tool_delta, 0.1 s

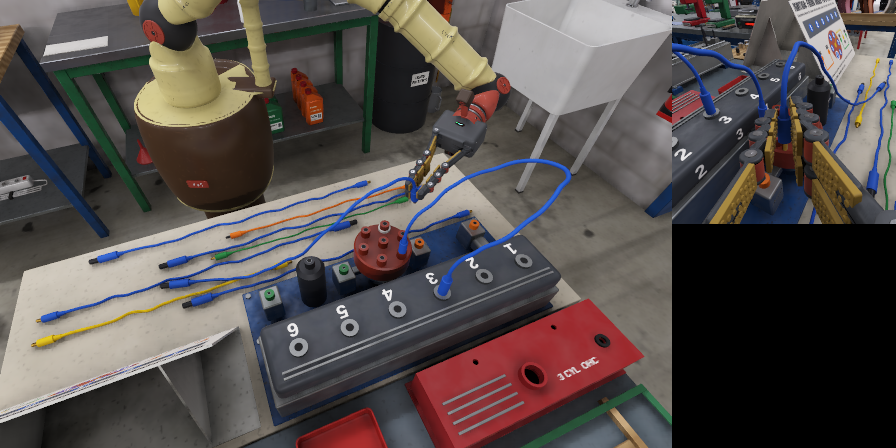R 147 465 488, -61 26 -75, -77 1 63, 12. Base. Camera 659, -2 76 65, 100 2 0

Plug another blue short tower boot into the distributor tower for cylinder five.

R505498529508521499488 B500500500
